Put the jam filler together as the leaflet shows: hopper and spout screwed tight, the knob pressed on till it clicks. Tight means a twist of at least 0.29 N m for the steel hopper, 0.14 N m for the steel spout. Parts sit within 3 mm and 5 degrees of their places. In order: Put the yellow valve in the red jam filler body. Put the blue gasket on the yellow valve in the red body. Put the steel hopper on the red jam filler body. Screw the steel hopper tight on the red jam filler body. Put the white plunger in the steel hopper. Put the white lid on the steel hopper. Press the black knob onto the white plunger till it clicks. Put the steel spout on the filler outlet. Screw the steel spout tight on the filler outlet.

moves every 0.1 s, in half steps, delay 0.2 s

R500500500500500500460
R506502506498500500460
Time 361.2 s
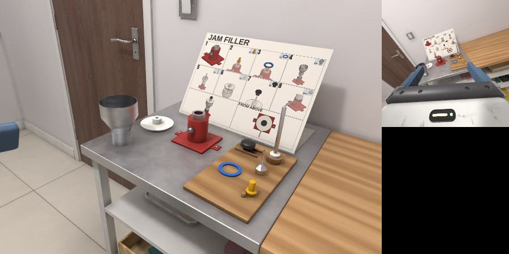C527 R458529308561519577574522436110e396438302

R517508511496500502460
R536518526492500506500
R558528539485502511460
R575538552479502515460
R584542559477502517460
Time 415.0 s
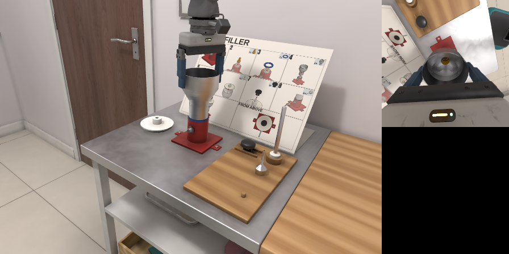C527 R510560425500600500406500467102e442470371

R502498504500616500500
R502498504500616498500
R502498504500616498500
R504498504500618498500
R504498504500618498500
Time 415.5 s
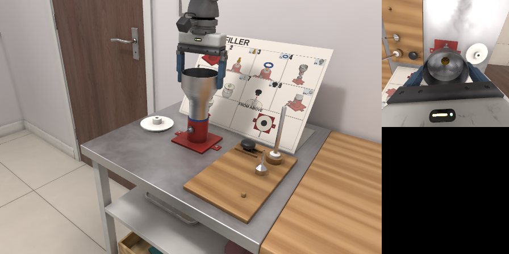C527 R510560425500600500422500562102e442470371

R504498504498616498500
R504498502498616498500
R504498502498616498500
R504498502498616498500
R504498500498616498500
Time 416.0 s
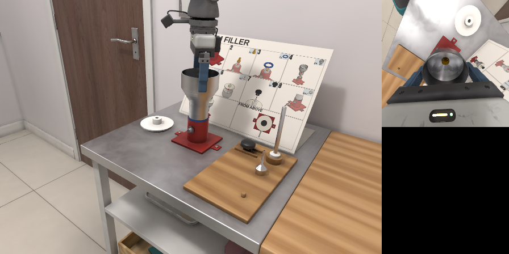C527 R510560425499600501511499599101e442470371

R504498500496600498500
R504498500496570498500
R504498500496548500500
R504498500498540500500
R504498500498538500500
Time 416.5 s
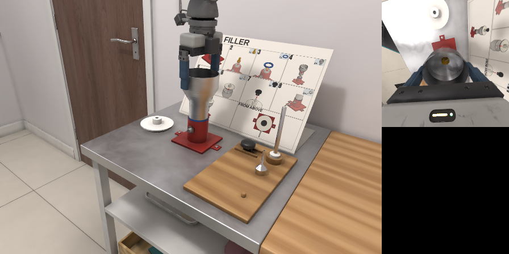C527 R510560425500600501576499565101e441470371

R504498500498536500500
R504498500498536500500
R502498500498538500500
R502498500498538500500
R502498500498536500500
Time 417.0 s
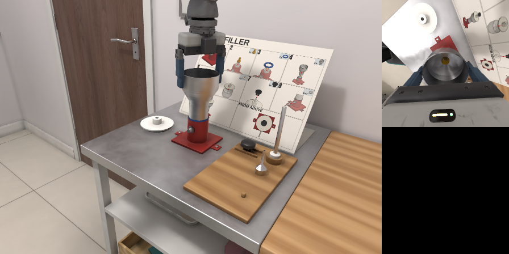C527 R510560425501600501593499537101e441470371

R502498500500536500500
R502498500500538500500
R502498500500534500500
R500500500500490500500
hold
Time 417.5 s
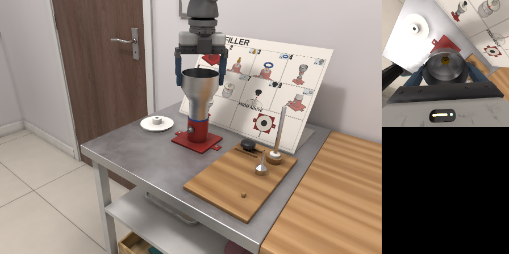C527 R510560425501600500600499508102e441470371

hold
hold
hold
R500500500500510500500
R500500500500518500500
R500500500500516500500
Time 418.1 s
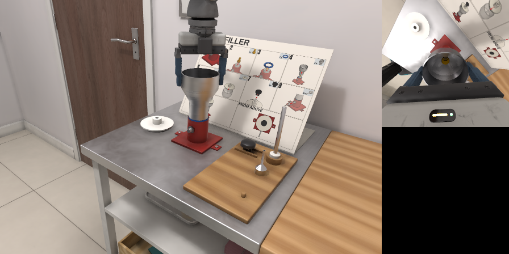C527 R510560426501600500599499516101e441470371

hold
hold
R500500500500504500514
hold
hold
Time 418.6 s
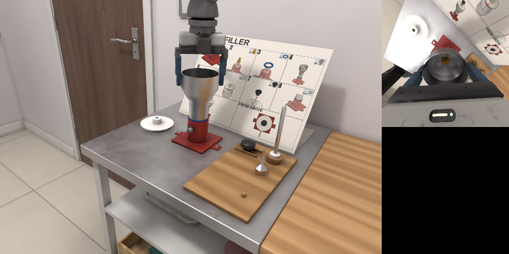C527 R510560426501600500600499509102e441470371

hold
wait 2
R500484498
R500468498
R500448500504504500500
R504440500508510500460
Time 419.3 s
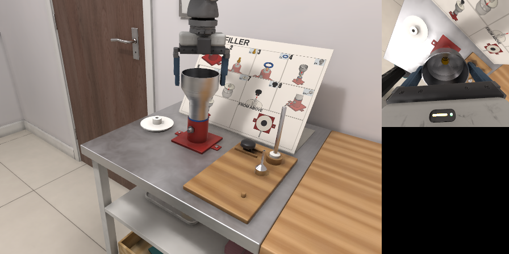C527 R510559425501600500600499508110e441469371

R523444489510514499460
R545458473512516499460
R572474460514522499460
R589484447518526497460
R601494440520528497460
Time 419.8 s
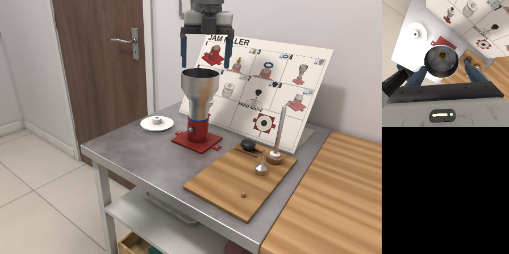C527 R516546422501600508600499498088e442467365

R603502440520528497460
R603512440520528495467
R601520442520528495500
R597526442518528495500
R591534447518526495500
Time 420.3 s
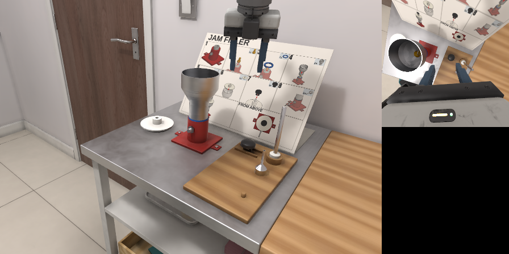C527 R541547408508597523596499474043e455475355

R572542460516522493500
R547542473512518493500
R521536487508512496500
R508528496504506498500
R500516500
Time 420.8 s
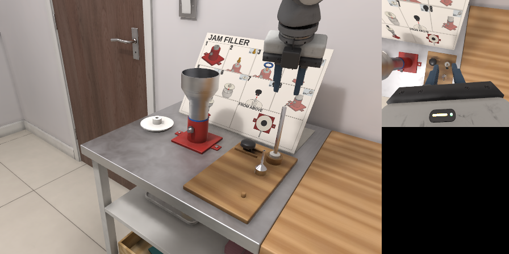C527 R560556397517593533590500455032e463483350

hold
hold
R500500500
hold
R498504500
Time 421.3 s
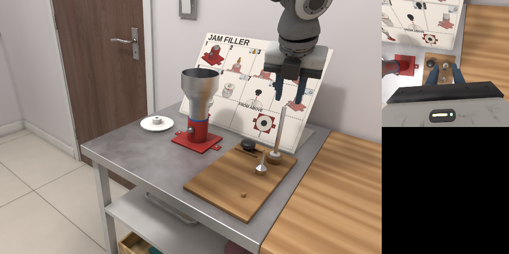C527 R560559397518592534589500454032e463483350

R494508502
R494520502
R496534502
R498542500500502500500
R498538500
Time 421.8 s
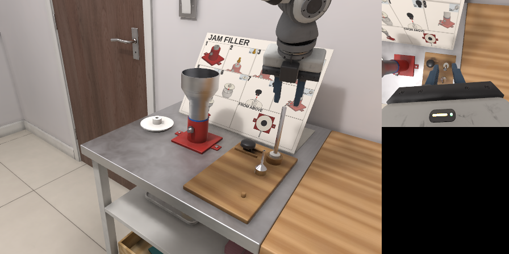C527 R559562398518592534589500454032e464484350

R498528500
R500520500
R500512500
hold
hold
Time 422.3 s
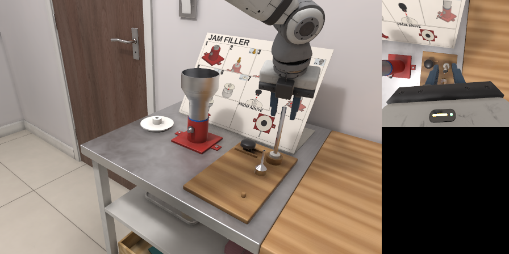C527 R559570398518592534588500453032e465486351

R500498500500500500468
hold
hold
hold
hold
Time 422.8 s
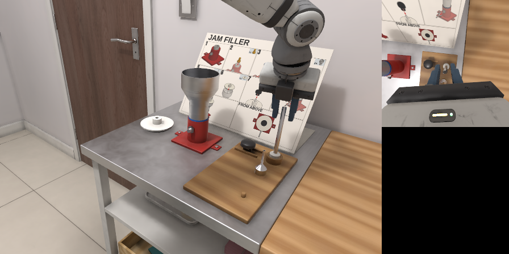C527 R559570398518592534588500453016e465486351

hold
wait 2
R498486500
R498468500
R494438502
R488418507
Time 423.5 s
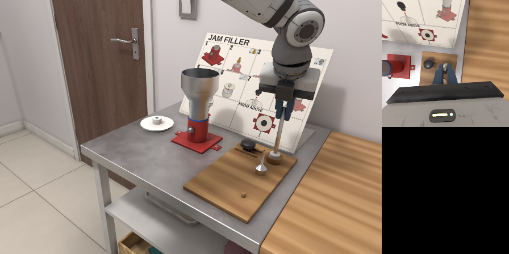C527 R559568398518592534588500453009e464485350

R473402518
R455398527
R442400535
R436404538
R432410542
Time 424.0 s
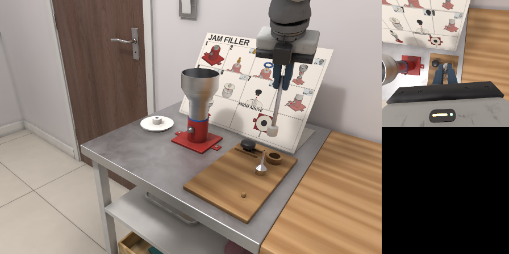C527 R553547402518592534588500453009e455472351

R428412544498500502500
R425418546
R423422547500502500500
R421428549
R417436551
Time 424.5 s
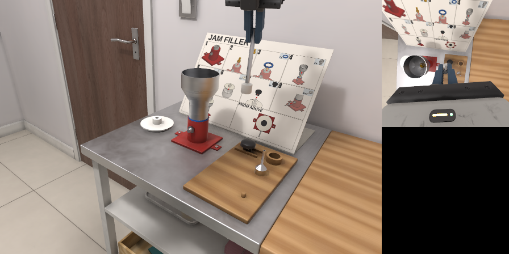C527 R535525413518593533588500453009e440459353

R419454551
R428474544
R444504533
R461530524
R479566513
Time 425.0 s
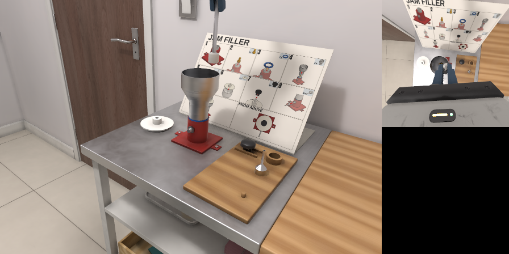C527 R515513424518592534588500452009e427451354

R490588505
R498592498
R500578500
R500556500
R498534500
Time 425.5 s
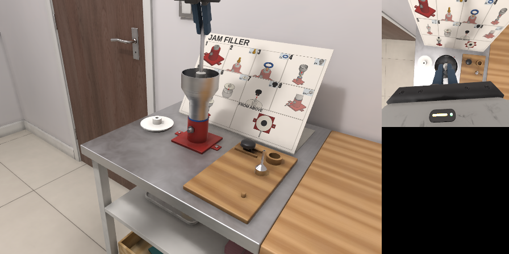C527 R511531427518592534588500452009e428452356

R498514498
R498506498
hold
hold
hold
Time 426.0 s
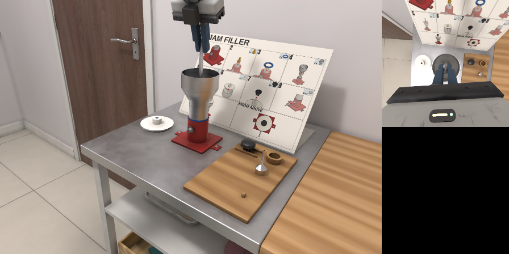C527 R511538427518592534588500452009e429453357

hold
R500502500
R500506500
R500508500
R500508500
R498508500
R498508500
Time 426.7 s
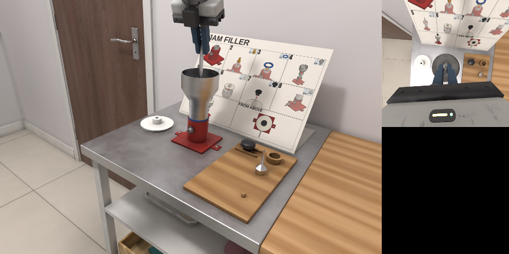C527 R511539427518592534588500452009e429453357

R498508500
R500508500
R500508500
R500510500
R500510498
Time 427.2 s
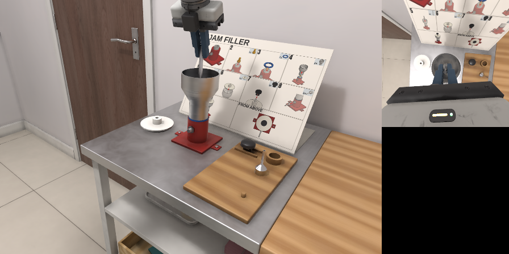C527 R511542427518592533588500452009e430454357

R500510498
R500508500
R498508500
R498510500
R500510500
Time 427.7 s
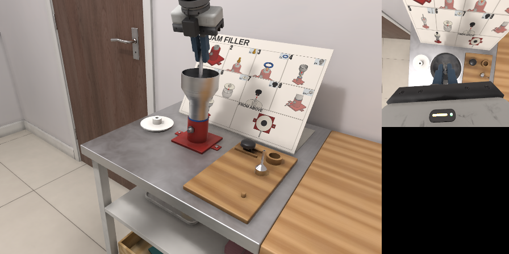C527 R511545427518592534588500452009e430454358

R500510500
R500510500
R498510500
R500508500
R500506500
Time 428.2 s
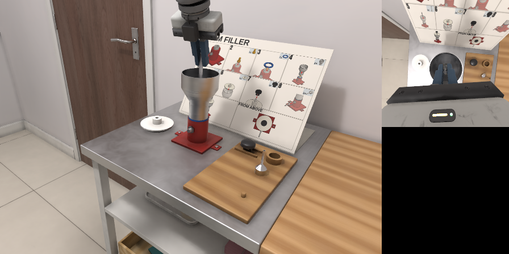C527 R511547427518592534588500452009e431455358

R500498500
hold
hold
hold
hold
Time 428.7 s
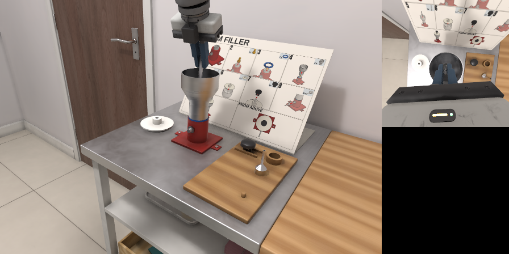C527 R511548427518592533588500452009e431455359

hold
R500500498500500500523
hold
hold
hold
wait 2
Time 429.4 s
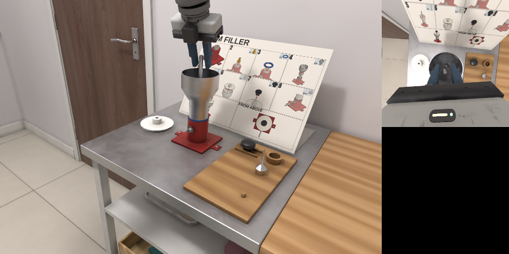C527 R511548427518592534588500452032e431455358

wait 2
R500488500
R500472500
R498450500
R494436502502498500516
R487438511502496500500
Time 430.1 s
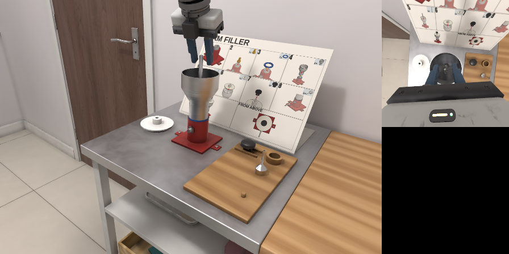C527 R511543427518592533588500452032e430454358

R475456519500494500500
R458482533500494500500
R442506541500494502500
R433534546500492502500
R429558548500492502500
